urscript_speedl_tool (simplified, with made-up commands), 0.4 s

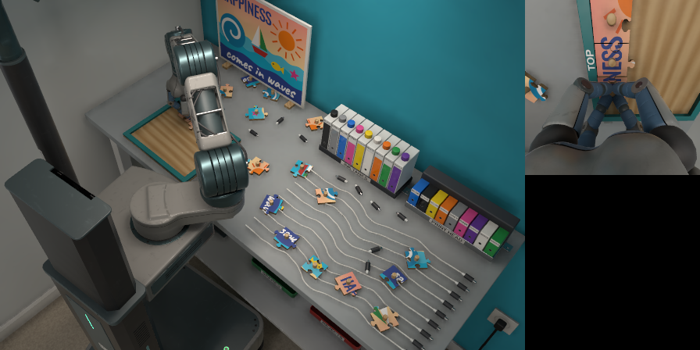R -235 1232 1276, 0 100 0, -100 0 -3, 6, tips 0 -13 157, 13 0 157, 0 13 157, -13 0 157. Base. Camera 1270, 0 77 63, 100 -1 0

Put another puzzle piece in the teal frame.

speedl(in_tool([0.000, 0.001, 0.010, 0.00, 0.00, 0.00]), a=5)
rq_move(239)
set_thumb([0.000, -0.027, 0.010])
set_index([0.043, 0.000, 0.021])
set_middle([0.000, 0.047, 0.022])
set_ring([-0.045, 0.000, 0.021])
set_base([0.000, 0.000, 0.000])
